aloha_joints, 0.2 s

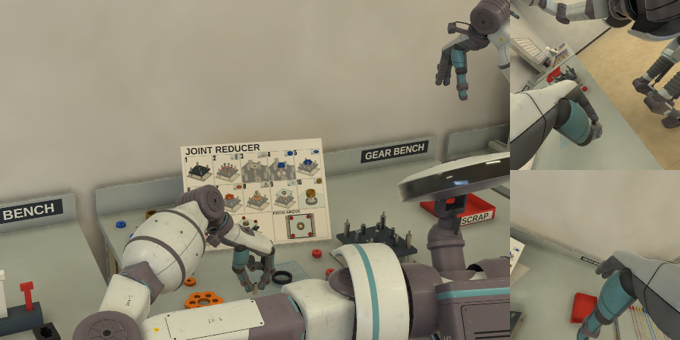R joints 149 41 -56 92 -102 113 -135, 719 -220 459, 0 0 -100, 100 0 0, 119, tips 21 -13 152, 30 130 154, 6 130 155. L joints 129 107 -77 137 131 -74 -51, 393 364 77, 1 -4 -100, -18 98 -5, 0, tips 22 -45 152, 24 -74 154, 9 -54 82. Torso joints 246. Base. Camera -960 575 959, 91 -14 -39, -14 -99 2
[2.249, 1.871, -1.336, 2.383, 2.278, -1.291, -0.893, 0.00, 0.022, -0.045, 0.152, 0.024, -0.074, 0.154, 0.009, -0.054, 0.082, 2.598, 0.722, -0.978, 1.612, -1.783, 1.974, -2.360, 1.00, 0.021, -0.013, 0.152, 0.030, 0.130, 0.154, 0.006, 0.130, 0.155, 0.246, 0.000, 0.000, 0.000]

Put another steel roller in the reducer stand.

[2.264, 1.747, -1.231, 2.378, 2.295, -1.300, -0.728, 0.00, 0.022, -0.049, 0.151, 0.025, -0.071, 0.153, 0.009, -0.055, 0.081, 2.597, 0.722, -0.979, 1.610, -1.784, 1.973, -2.362, 1.00, 0.021, -0.013, 0.152, 0.030, 0.130, 0.154, 0.006, 0.130, 0.155, 0.246, 0.000, 0.000, 0.000]
